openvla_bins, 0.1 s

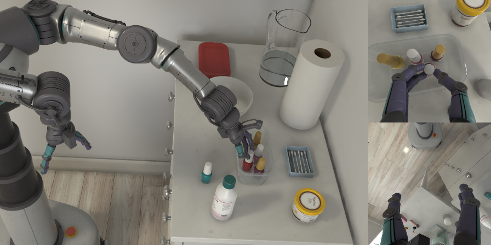R -236 68 867, -7 67 74, 71 -49 50, 83, tips 0 -50 96, 8 49 97, -8 49 97. L 157 74 1067, 46 68 57, -25 71 -65, 10, tips 0 11 95, 8 -12 97, -8 -9 96. Camera 899, 7 -67 -74

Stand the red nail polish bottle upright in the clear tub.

128 128 128 128 128 128 255 128 128 128 128 128 128 128 128 128 128 128 128 128 128 128 35 128 128 128 128 128 128 128 128 128
